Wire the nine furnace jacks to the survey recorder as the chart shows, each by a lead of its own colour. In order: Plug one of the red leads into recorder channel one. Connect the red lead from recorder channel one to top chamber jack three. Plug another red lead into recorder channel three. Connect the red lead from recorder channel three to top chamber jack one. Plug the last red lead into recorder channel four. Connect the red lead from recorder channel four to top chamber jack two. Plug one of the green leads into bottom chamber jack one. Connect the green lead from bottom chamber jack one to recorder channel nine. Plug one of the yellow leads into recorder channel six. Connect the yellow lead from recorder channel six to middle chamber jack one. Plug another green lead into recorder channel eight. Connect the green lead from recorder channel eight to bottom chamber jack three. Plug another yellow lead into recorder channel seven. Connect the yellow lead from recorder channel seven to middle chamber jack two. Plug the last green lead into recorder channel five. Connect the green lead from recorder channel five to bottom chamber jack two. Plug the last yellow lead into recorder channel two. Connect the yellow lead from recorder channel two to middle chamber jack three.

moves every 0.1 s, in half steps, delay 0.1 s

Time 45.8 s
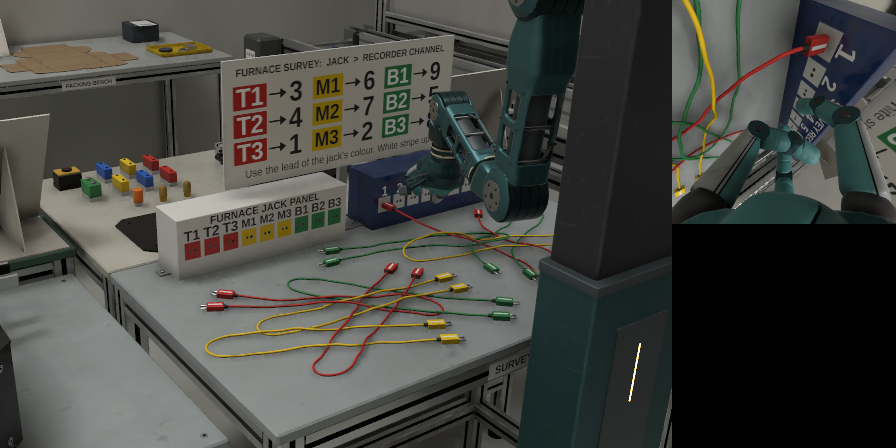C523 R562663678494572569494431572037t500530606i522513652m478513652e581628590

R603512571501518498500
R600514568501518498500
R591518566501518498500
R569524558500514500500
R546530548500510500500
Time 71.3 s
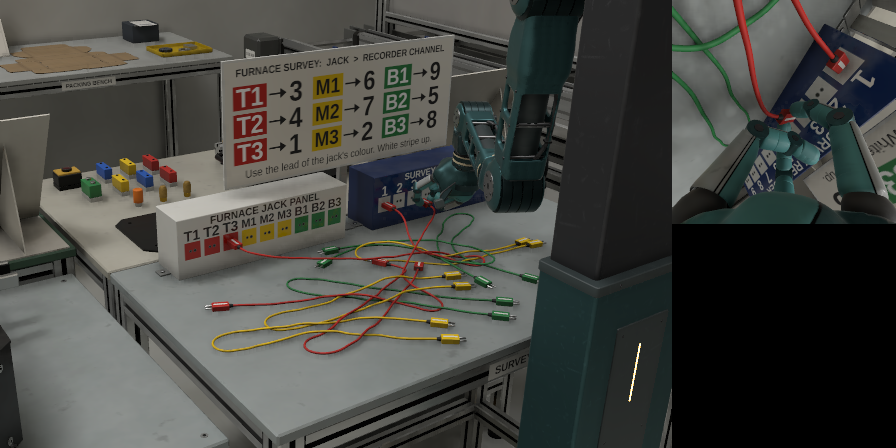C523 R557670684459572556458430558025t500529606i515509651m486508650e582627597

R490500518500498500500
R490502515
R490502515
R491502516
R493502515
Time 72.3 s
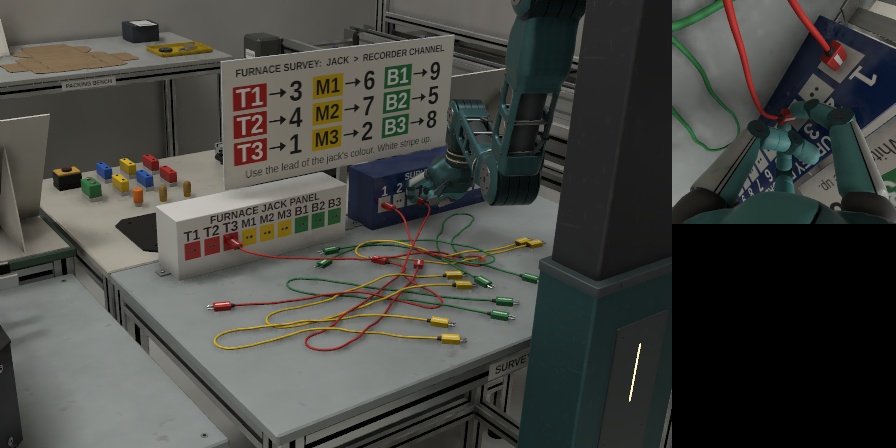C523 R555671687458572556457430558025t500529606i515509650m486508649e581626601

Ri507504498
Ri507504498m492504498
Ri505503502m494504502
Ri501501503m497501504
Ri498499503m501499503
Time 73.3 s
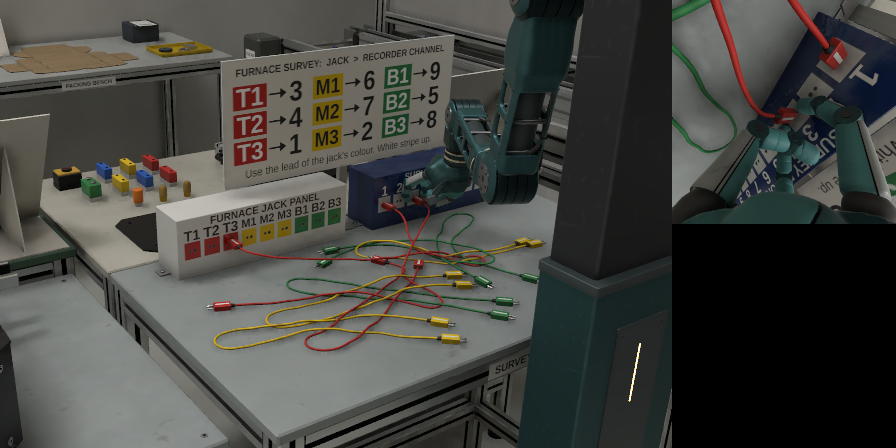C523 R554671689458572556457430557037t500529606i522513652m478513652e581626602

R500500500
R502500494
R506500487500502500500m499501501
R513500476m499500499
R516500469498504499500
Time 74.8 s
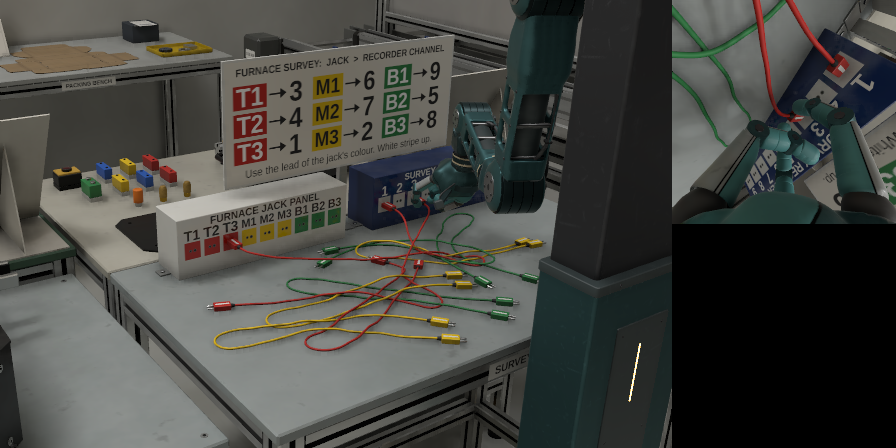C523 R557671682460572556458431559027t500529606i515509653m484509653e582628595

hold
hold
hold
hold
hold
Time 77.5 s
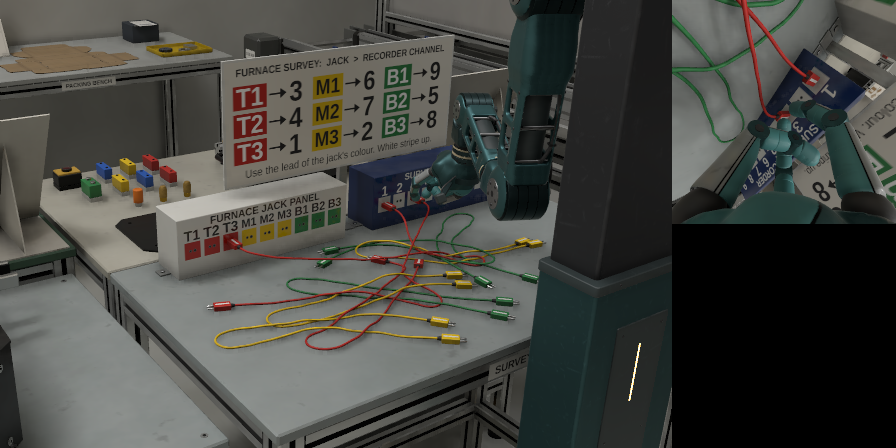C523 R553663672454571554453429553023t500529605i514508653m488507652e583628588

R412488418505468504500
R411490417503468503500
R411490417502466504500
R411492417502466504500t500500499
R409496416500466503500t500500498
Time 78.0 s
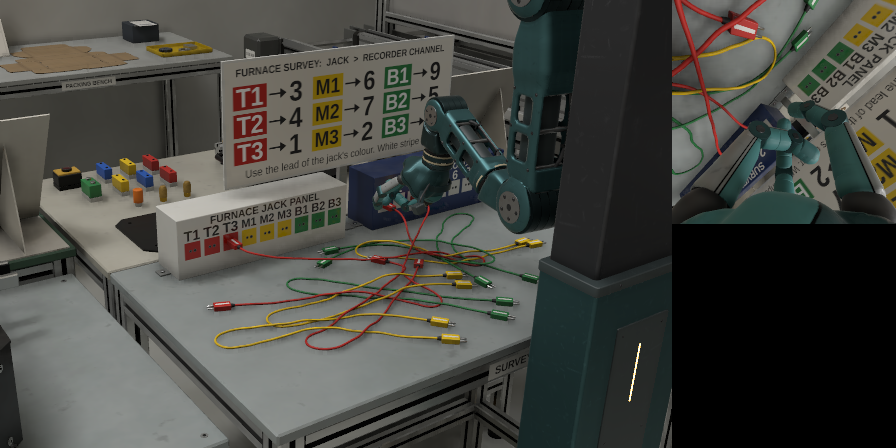C523 R528659648438567541442426534022t500529607i512507653m488507652e587628577

R409500416499466502500t500500499
R408500417499466502500
R408504417499466502500t500500501
R408508417499466502500
R406510419497468500500t500500501
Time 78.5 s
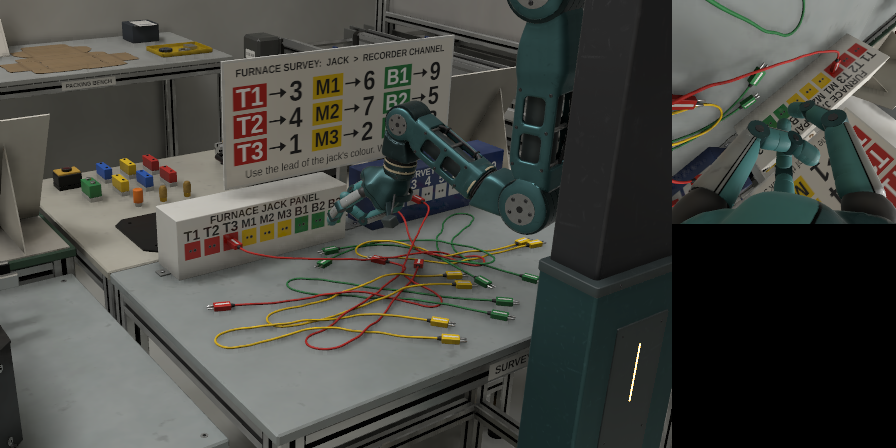C523 R505660626429567521435426516022t500529606i512507653m488507652e585629581

R406512419498468499500
R406514419497466497500t500500498
R406516419497466497500
R405518420498468496500
R408520420500468494500
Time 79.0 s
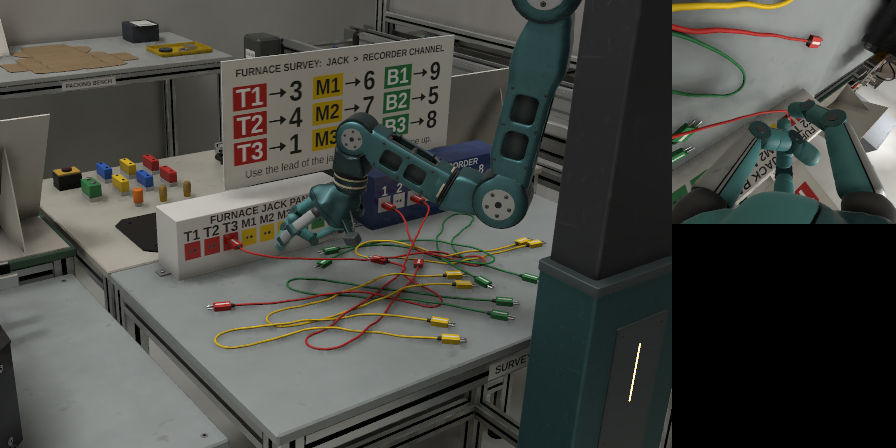C523 R481663604427569500431427498022t500529604i512507653m488507652e570627586

R412522424498470493500t500500501
R428528437497474495500
R447532454498480496500t500500502
R471530475
R488524490500496500500
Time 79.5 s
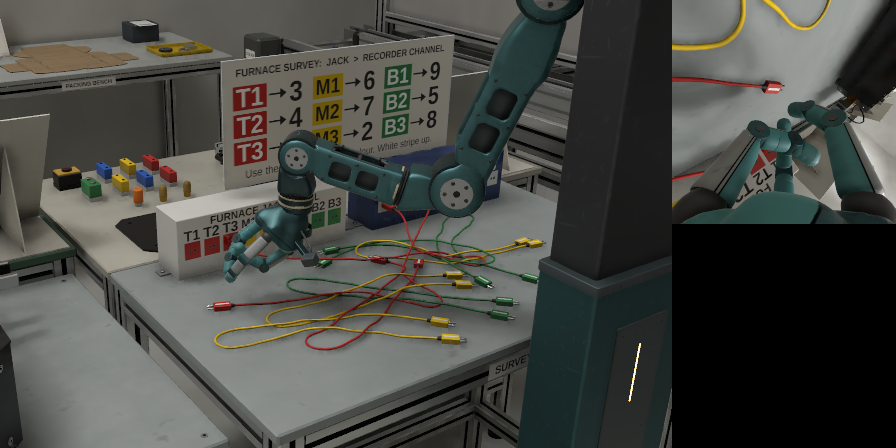C523 R463670587433572484430431483022t500529606i512507653m488507652e554623585

hold
Rt500500498
R502500501
hold
hold
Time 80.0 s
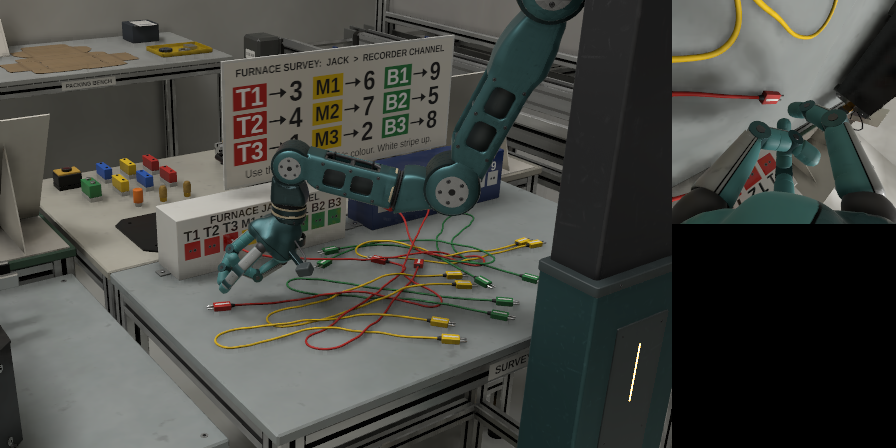C523 R462673587433572483430430483022t500529605i512507653m488507652e554623585

hold
Rt500500501i508505500m491505500
R500500500t500500502
Ri508505500m492505500
hold
hold
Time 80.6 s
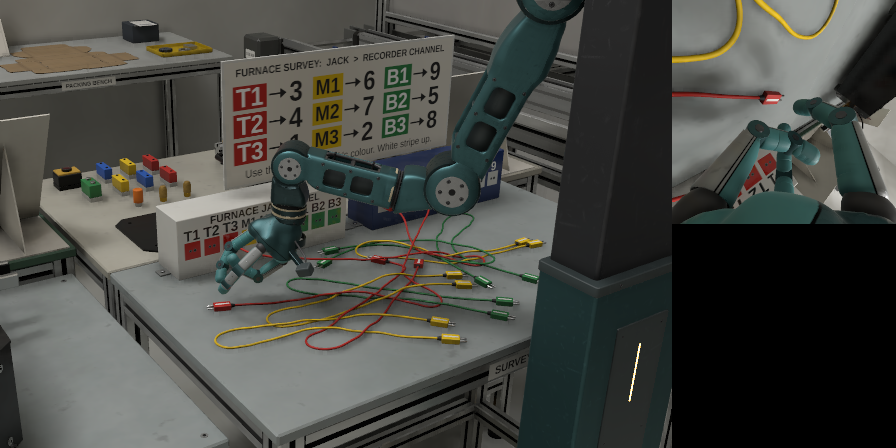C523 R462673587433572483430430483034t500529606i520511653m480512652e554623585

hold
hold
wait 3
R500508500
R499516502
R500530503501498498500
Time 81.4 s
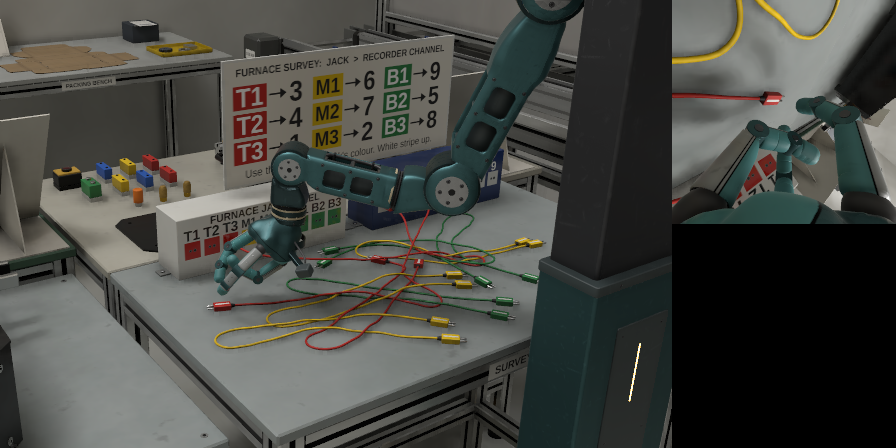C523 R462674587432572483430430483037t500529606i522513653m478513652e554623585

R502538504
R500536503498498499500
R502528501
R500520500500500500500
R500514500
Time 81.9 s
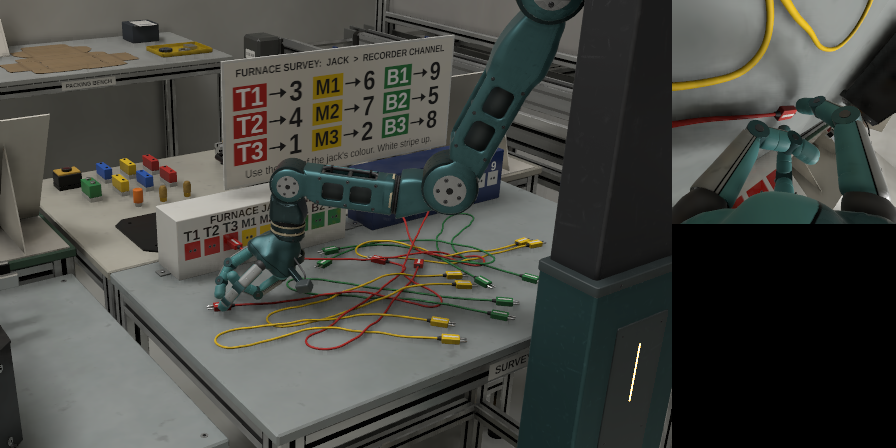C523 R462682587433572482430431482037t500529606i522513653m478513652e553623586

hold
R500500500
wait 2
Ri491495500m508495501
Ri484491493m515491494
Ri484491492m516491492
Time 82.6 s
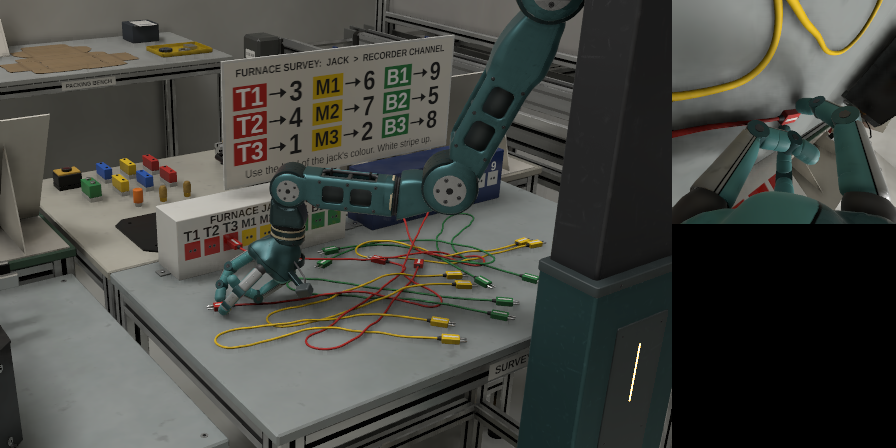C523 R462683587433572482430431482031t500529606i518511653m481511653e553623586

Ri484491491m516491491
Ri485491491m515491491
hold
Rm515491491
hold
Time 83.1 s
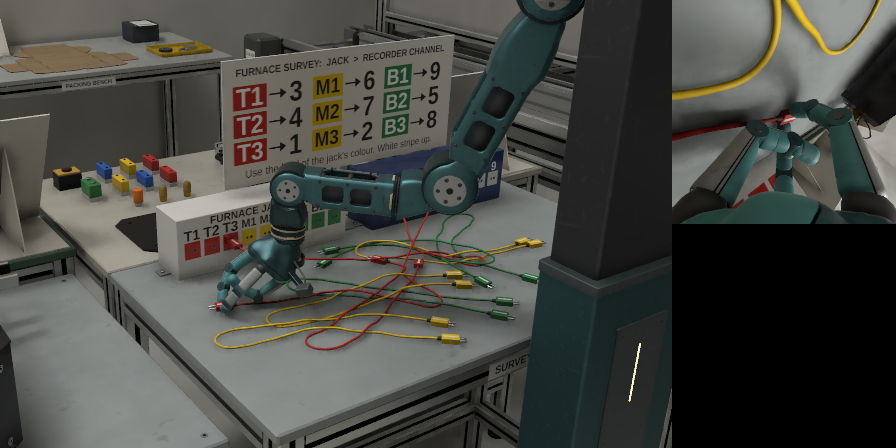C523 R462683587433572482430431482025t500529606i514508650m485509651e553623586

hold
R500498500
R500492500
R500482500
R500470500
R500456500500502500500
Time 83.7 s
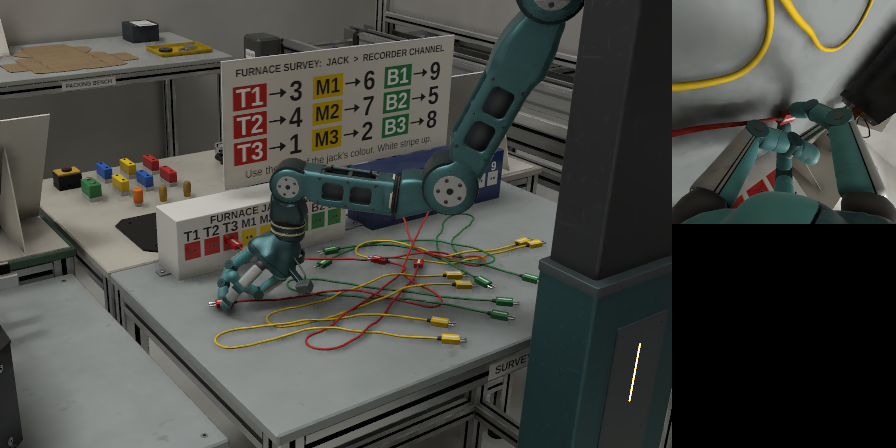C523 R462681587433572483430431482025t500529606i514508650m485509651e554623586

R499444502500506500500
R499444502500520500500
R497450503500534500500
R496462505500550500500
R492470506500562500500
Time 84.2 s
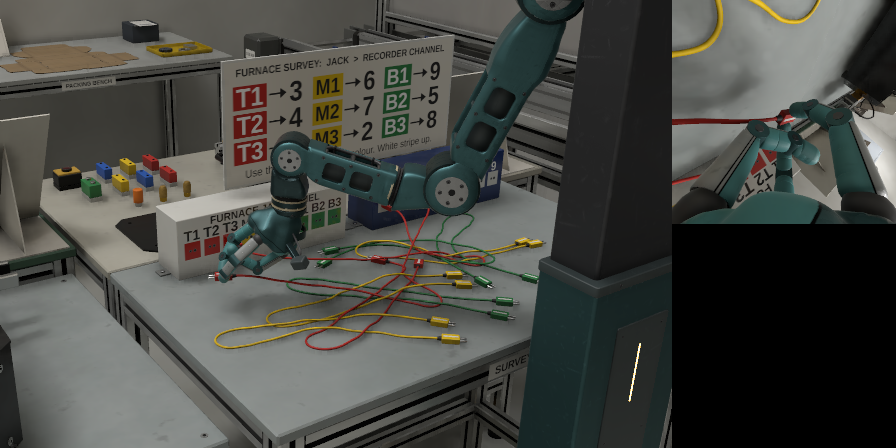C523 R462667588431573498427431498025t500529606i514508650m485509651e554623584

R491480508500570500500
R491486508502572501500
R489494509502572501500
R488500511500572500500
R485506514500568500500
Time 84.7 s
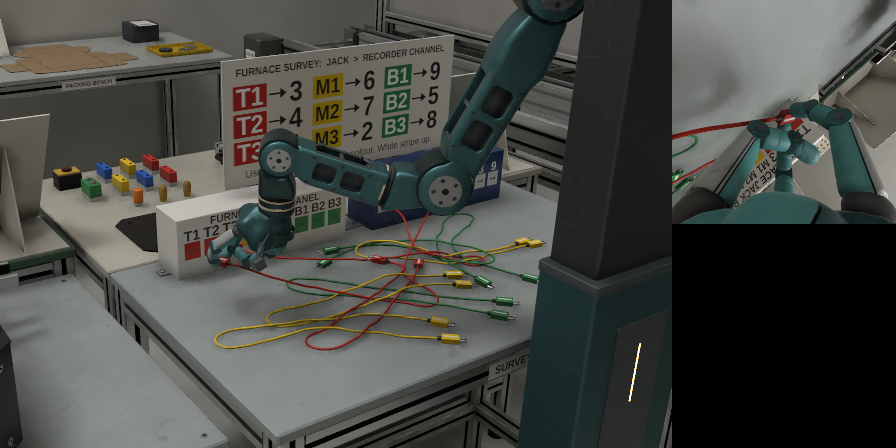C523 R459664592443572539440431540025t500529606i514508650m485509651e547620580

R483512520500560500500
R475520529500544500500
R470524540499528502500
R468524546499514502500
R470520543
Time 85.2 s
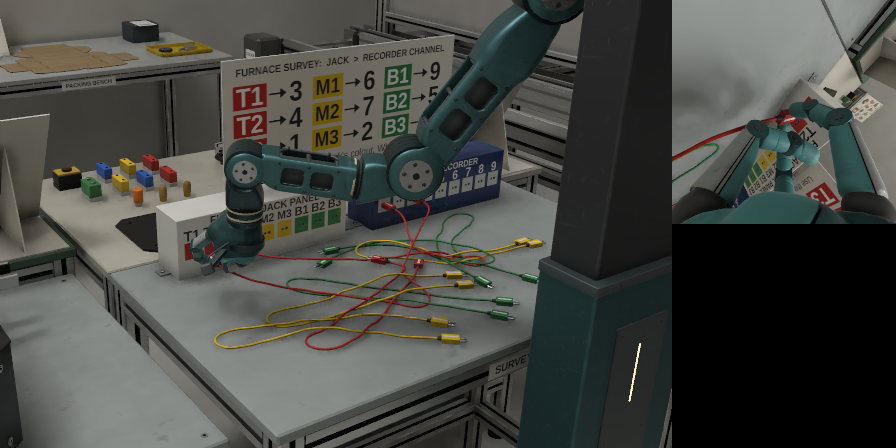C523 R453669600460572557458431559025t500529606i514508650m485509651e535614580

R478512531
R487506518
R495502509
hold
R500500500
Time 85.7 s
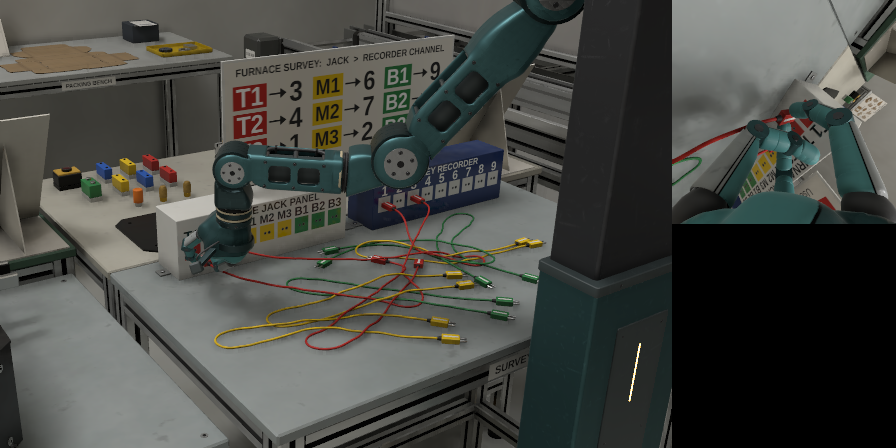C523 R450671605460572557458431559025t500529606i514508650m485509651e532611582

hold
hold
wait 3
R497498503
R495498509
R490498515
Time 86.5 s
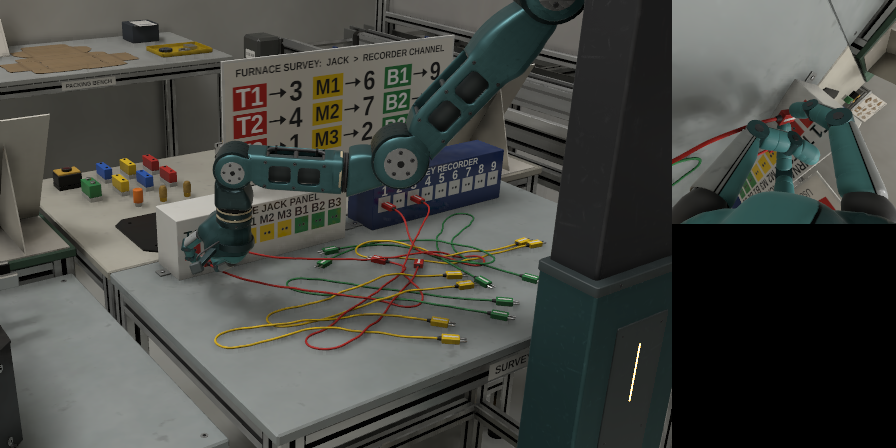C523 R450671605460572557458431559025t500529606i514508650m485509651e532611582

R489498519500502500500
R486498519
R487500518
R488500516
R491502513
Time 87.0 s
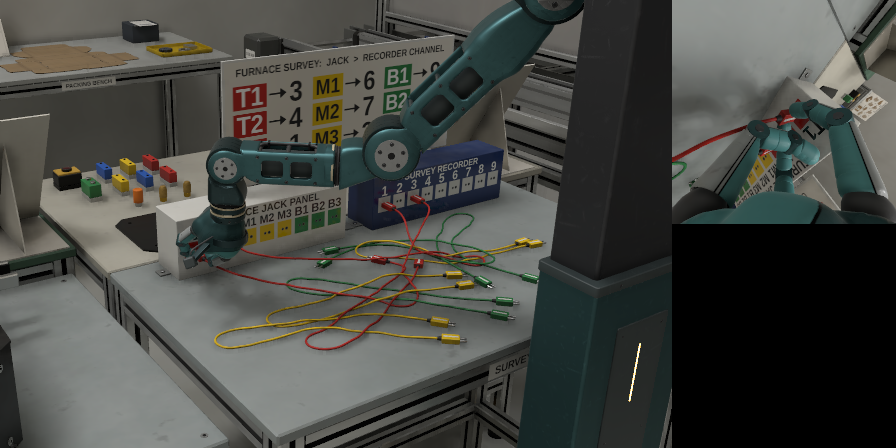C523 R447671610460572557459431559025t500529606i514508650m485509651e527608584

R491500513500500500500
R491502513
hold
hold
hold
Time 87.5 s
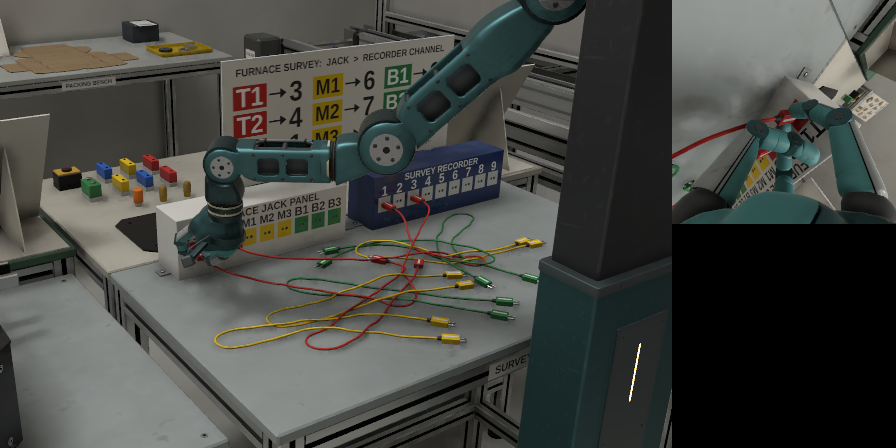C523 R446671611461572557458431559025t500529606i514508650m485509650e526606585

hold
Ri502501498m498501499
Ri507504498m493504498
Ri507504498m493504498
Ri508504498m493504498
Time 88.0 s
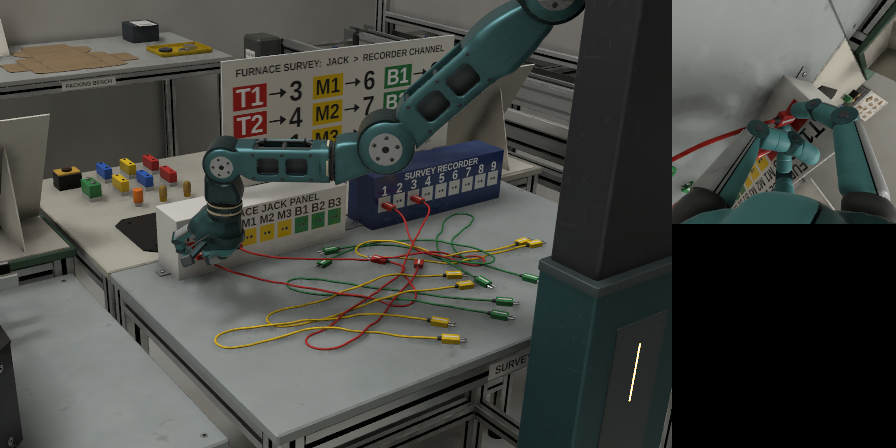C523 R445671612460572557459431559033t500529606i519511648m480511648e526606585

R500500500i506504502m495503502
Ri502501503m499501503
Ri498499503m502499503
Ri498499503m502499502
hold
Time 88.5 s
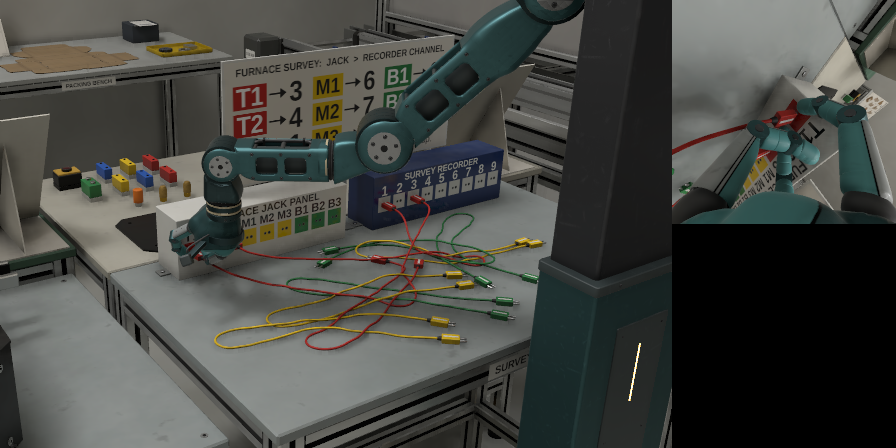C523 R445671612460572557459431559037t500529606i522513651m477513651e526606586

hold
hold
hold
R505500494
R510500488
R518500479
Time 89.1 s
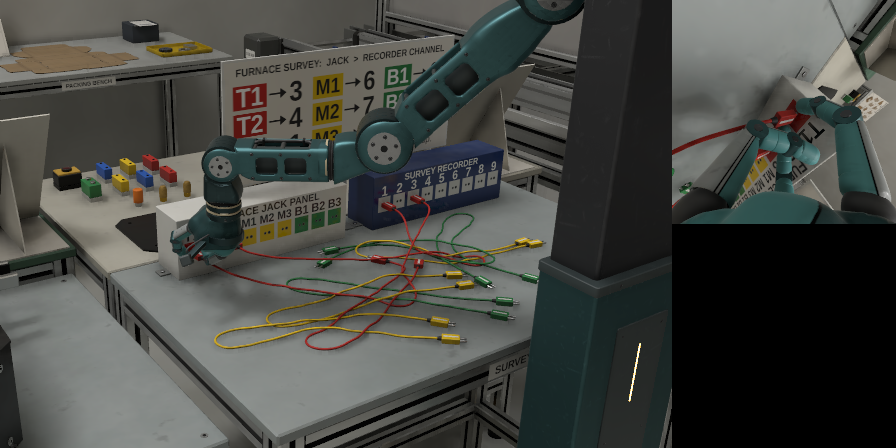C523 R446671611461572557458431559037t500529606i522513652m478513652e527607585

R521500473
R518500476
R513500482
R507500492
hold
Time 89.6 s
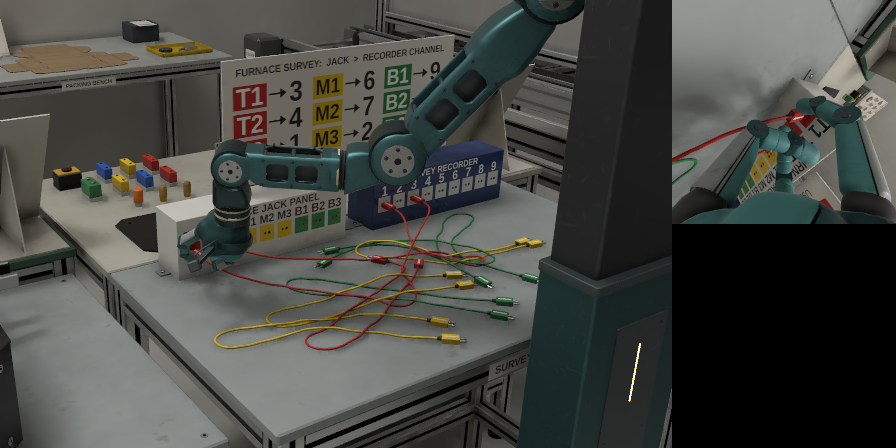C523 R450671606460572557458431559037t500529606i522513652m478513652e531611583

R500500500
hold
Ri492496501m508495501
Rm508496501
Ri491495500m509495500
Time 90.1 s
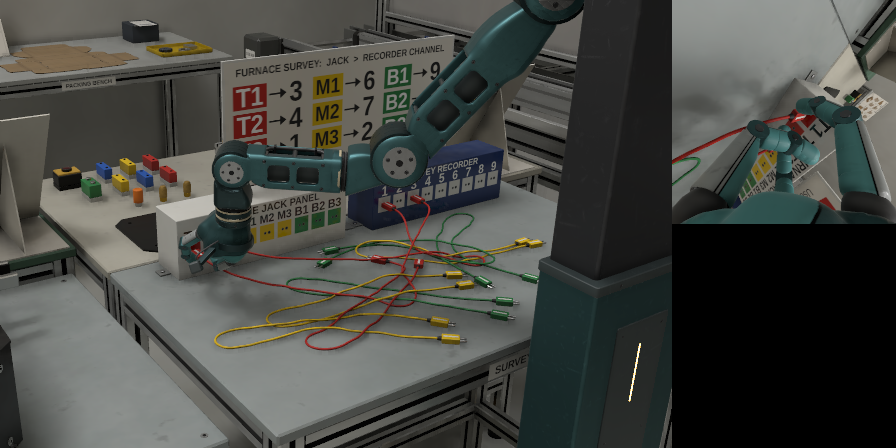C523 R450671606461572557459431559032t500529606i519511653m481511653e531611582

hold
hold
hold
hold
hold
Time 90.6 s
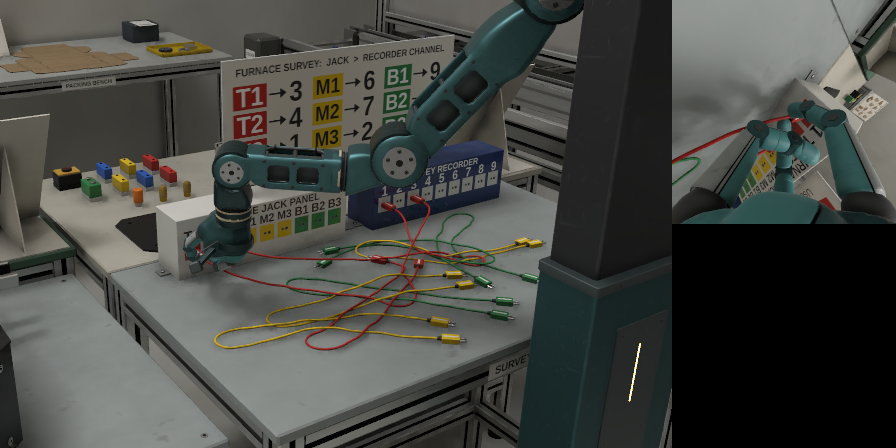C523 R450671606461572557458431559022t500529606i512507653m488507652e531611582

hold
hold
Rt500500498
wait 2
R499500504
R496500507t500500501
R491498511
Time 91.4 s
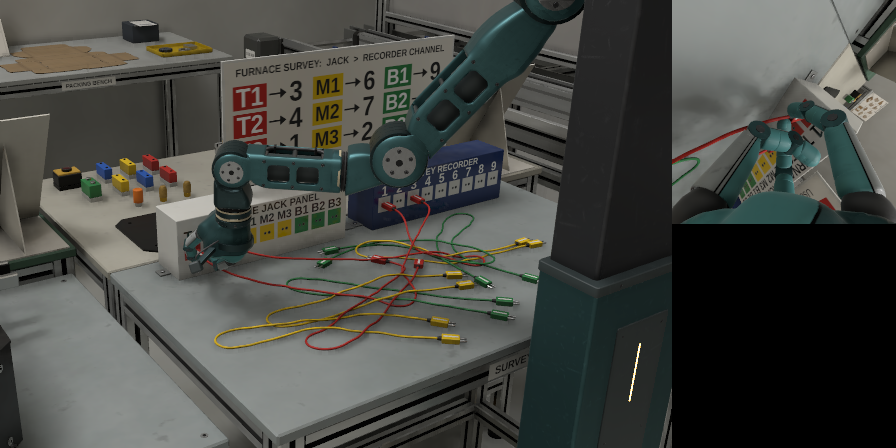C523 R450671606461572557458431559021t500529605i511506652m488507652e531610583

R487498518t500500502i502501501
R483496522i504503502
R479496527502500501500i507504503m497502502
R476498527t500500497i510506504m494503503
R482502524i513507505m492505505
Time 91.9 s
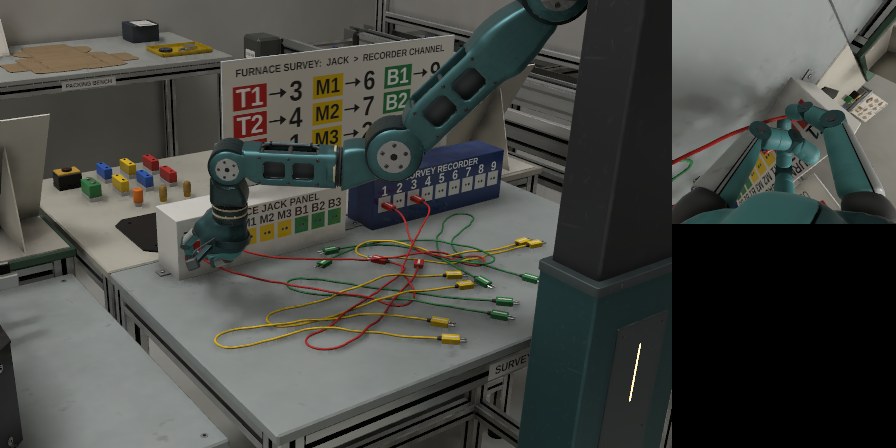C523 R448671608461573556457431559018t500529606i509505651m491505651e528608584

R482500524i515508506m490506505
Ri515509506m489507506
hold
hold
R483500520
R487500515
